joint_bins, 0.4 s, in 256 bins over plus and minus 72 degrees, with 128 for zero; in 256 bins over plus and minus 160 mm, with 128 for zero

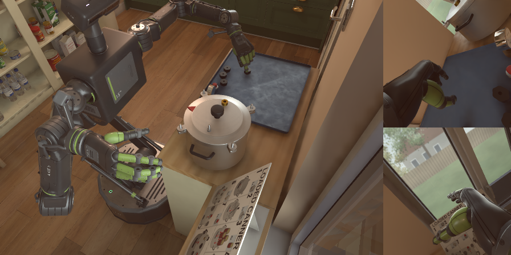R joints 49 55 12 120 59 -79 88, 476 -340 412, 69 68 -25, 72 -66 20, 96, tips 15 -12 123, 21 106 124, 4 106 125, -13 107 122, -28 104 102. L joints 91 90 -85 107 111 -46 -41, 465 377 118, 32 -3 -95, -65 73 -23, 29, tips 15 -17 124, 15 -77 126, 6 -44 74, -10 -40 66, -22 -39 60. Torso joints 295. Base. Camera 738 -608 898, -32 56 -77, 89 45 -4

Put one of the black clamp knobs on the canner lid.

128 128 128 128 128 128 128 255 128 128 128 128 128 128 128 128 128 128 128 128 128 128 128 125 121 129 101 131 104 127 76 128 128 128 128 128 128 128 128 128 128 128 128 128 128 128 128 128 128 128
